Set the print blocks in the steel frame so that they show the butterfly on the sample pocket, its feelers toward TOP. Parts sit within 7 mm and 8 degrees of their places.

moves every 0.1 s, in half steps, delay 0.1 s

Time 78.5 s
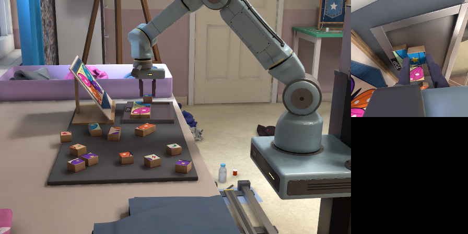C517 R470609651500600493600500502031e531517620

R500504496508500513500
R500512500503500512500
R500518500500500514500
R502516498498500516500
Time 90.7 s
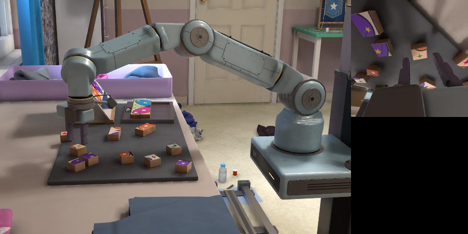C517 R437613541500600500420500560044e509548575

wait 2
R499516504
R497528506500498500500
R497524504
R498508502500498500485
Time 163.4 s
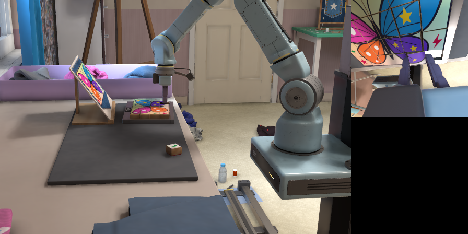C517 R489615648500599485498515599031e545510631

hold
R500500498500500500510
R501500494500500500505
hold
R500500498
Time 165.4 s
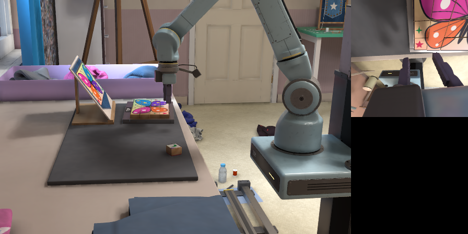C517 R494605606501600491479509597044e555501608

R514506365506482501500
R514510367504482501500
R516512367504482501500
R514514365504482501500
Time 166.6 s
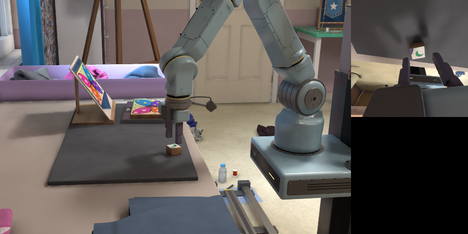C517 R500613542500600500453500588044e547507579

hold
hold
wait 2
R498516502
R499530504
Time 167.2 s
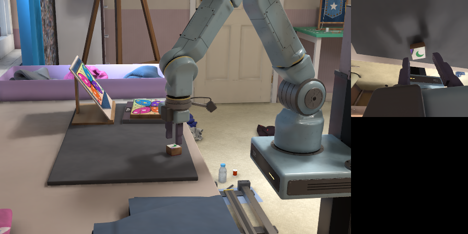C517 R500613542500600500452500588044e546508579

R499524504
R500510502500500500485
R498502502
hold
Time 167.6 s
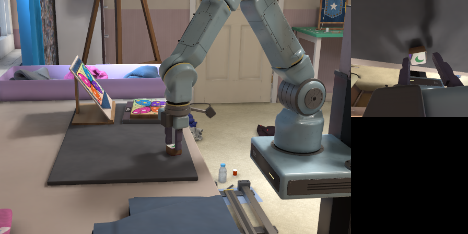C517 R500617543500600500452500588042e545509579

hold
R500500502500500500495
hold
hold
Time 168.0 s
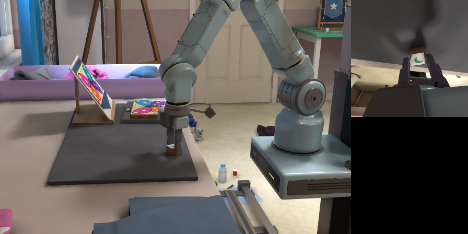C517 R500617544500600500452500588031e545509579

hold
hold
R500476498
R500454502
R499448522500502500500
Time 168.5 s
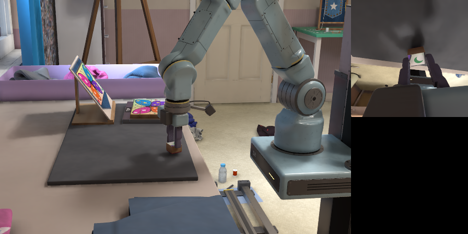C517 R500612544500600500453500588031e547507580

R494456547500504500500
R491466578500508500500
R492480600500512500500
R490488616500514500500
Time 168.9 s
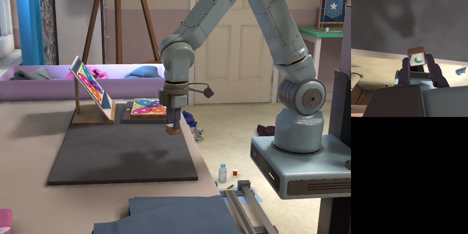C517 R498605559500600500458500591031e553502589

R489490624500516500500
R489494624502516500500
R488496628502516500500
R488498628500516500500
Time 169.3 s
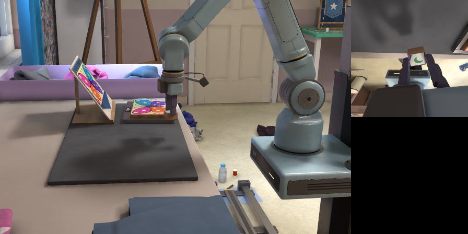C517 R496604586500600500469500595031e556500599

R490498628500516500500
R489500626502514500500
R487502626502514500500
R488506628500516500500
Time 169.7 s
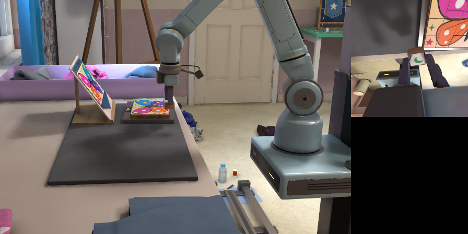C517 R493604613500600500480500598031e555500608

R489506626500516500500
R489508626500516500500
R489510622502514500500
R489512610502514500500
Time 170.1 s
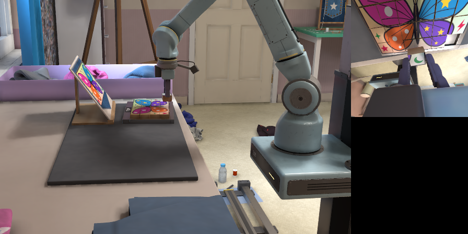C517 R491605641501600500491500600031e551504618

R491512592500512500500e482520549
R494514563500508500500
R497514539
R498510516
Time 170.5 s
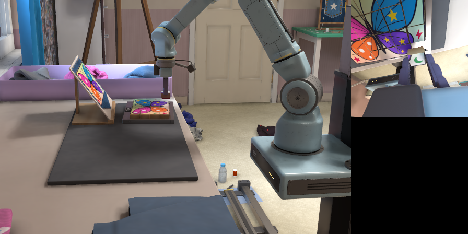C517 R490608655501600500497500600031e547508627

R500506504
R500504498500502500500
hold
hold
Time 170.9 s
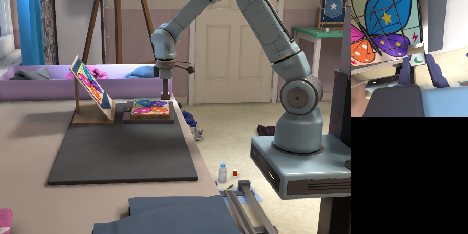C517 R490609656501600500498500600031e547508627

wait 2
R500508502494500501500
R500516504488500501500
R499518504482500500500
R496514500480500498500
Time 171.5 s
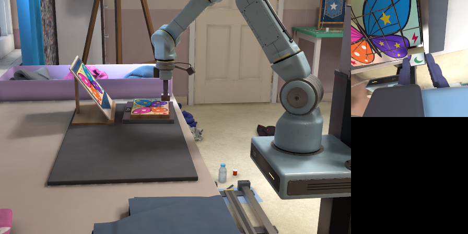C517 R490611656500600494498506600031e546510631

R496516500484500500500
R498514500490500501500
R500508500
hold
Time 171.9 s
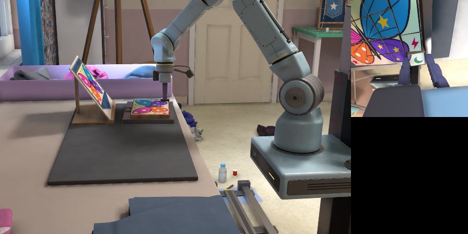C517 R489614657500599484498516599031e544512636

hold
R500500500
R500500500500500498510
R500500496500500498506
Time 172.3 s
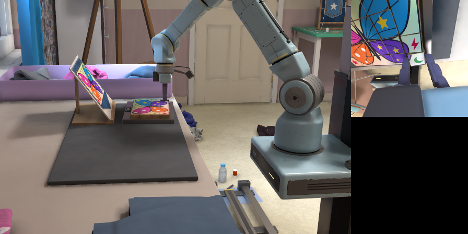C517 R489615656501599484498516599033e544513636

R499500494
hold
R500498498
hold
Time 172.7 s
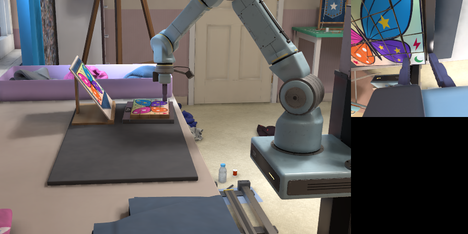C517 R489614656501599484498516599037e544512635

hold
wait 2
R500486500
R502468498500500500523
R510448497504500501500
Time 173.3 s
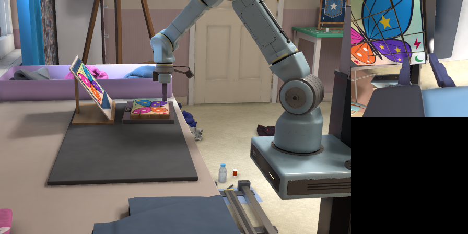C517 R489612656501599484498516599038e546511634

R518440496508500501500
R530442494512500501500
R539448491514500500500
R541440491514500500500
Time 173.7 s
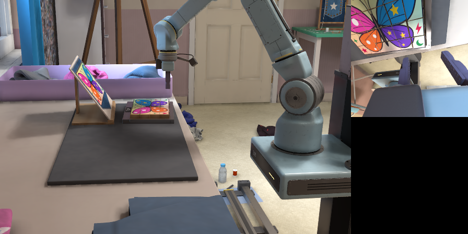C517 R494600654500600491498509600060e555503626

R535432490514500500500
R525442493510500499500
R516460496506500499500
R506482499
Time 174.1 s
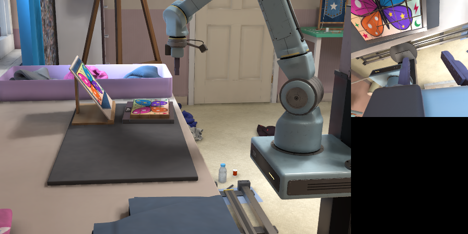C517 R501587653500600499498501600060e565498619

hold
hold
hold
hold
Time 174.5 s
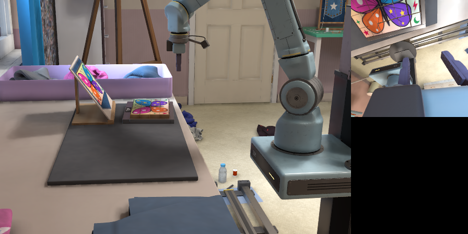C517 R501586652500600500498500600060e565498619

hold
hold
hold
hold
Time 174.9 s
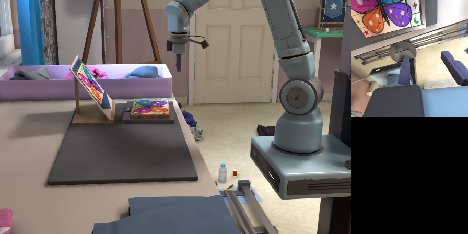C517 R501586652500600500498500600060e565498619

hold
hold
hold
hold
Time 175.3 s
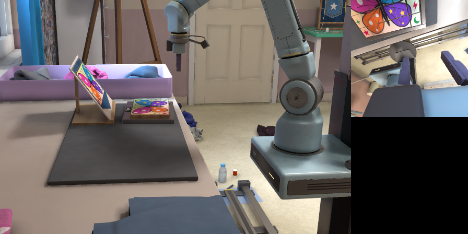C517 R501586652500600500498500600060e565498619

done
